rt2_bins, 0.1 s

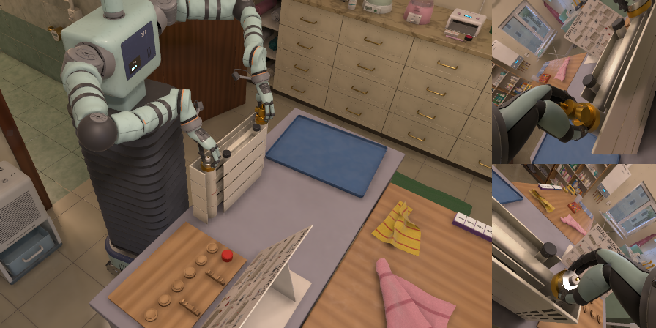R 414 -206 1098, 0 0 -100, 94 -34 0, 34, tips 13 16 105, 20 63 106, 5 64 105. L 496 88 1097, 0 0 -100, -79 61 0, 29, tips 10 -19 104, 20 -63 105, 5 -58 104. Base. Camera 821 -1034 1968, -23 68 -69, 93 36 4

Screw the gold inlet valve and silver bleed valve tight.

0 128 128 128 128 128 128 193 128 128 128 128 128 128 128 128 128 128 128 128 128 128 128 186 128 140 131 129 119 130 128 125 129 128 128 128
